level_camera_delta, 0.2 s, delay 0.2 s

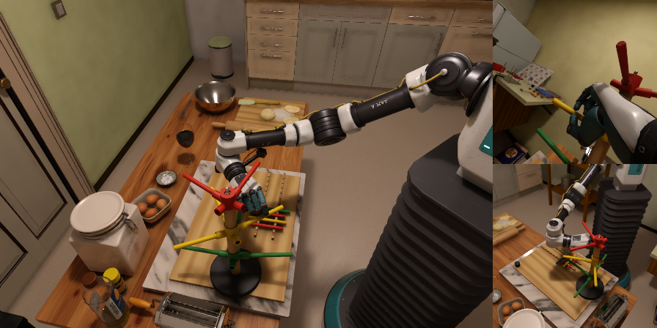R 31 700 533, 41 64 -65, 15 -75 -64, 3, tips 18 34 106, 18 59 108, 7 45 62, -10 43 56, -22 41 51. Base. Camera 1712, -2 69 73, 100 3 0

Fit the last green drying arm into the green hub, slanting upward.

R496498534502503502508t500495500i500507500m500499509r500498506l500498505 B500500500
